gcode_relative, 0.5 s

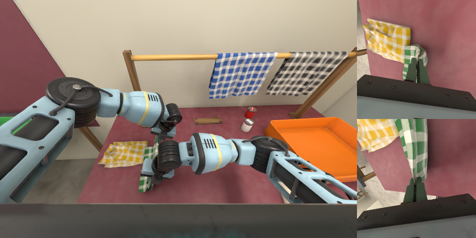R 293 117 905, -2 42 -91, 2 -91 -42, 4. L 483 113 902, -1 41 -91, 0 -91 -41, 5. Base. Head 0 45. Camera 115 0 1430, 71 0 -70, 0 -100 0

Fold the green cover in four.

T1 G91 G1 X0.3 Y-34.4 Z-33.0 A2.1 B-0.2 C0.0 S0.4
T2 G91 G1 X-0.2 Y-34.9 Z-32.4 A1.6 B-0.1 C-0.2 S6.7
